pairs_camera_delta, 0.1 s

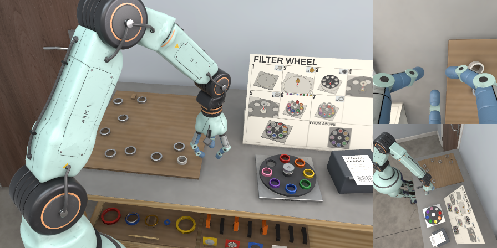R 74 82 1093, 3 78 62, -77 -38 51, 40, tips 0 -28 146, 24 14 146, -25 14 146. Base. Camera 829, -2 -78 -63

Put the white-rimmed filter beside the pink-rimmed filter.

position x=-46 y=-4 z=+10 rotation rx=+0.0 ry=-0.3 rz=+0.3 grip=+1 thumb thumb_x=+0 thumb_y=+0 thumb_z=+0 index index_x=+0 index_y=+0 index_z=+0 middle middle_x=+0 middle_y=+0 middle_z=+0 | base forward=+0 left=+0 turn_left=+0.0
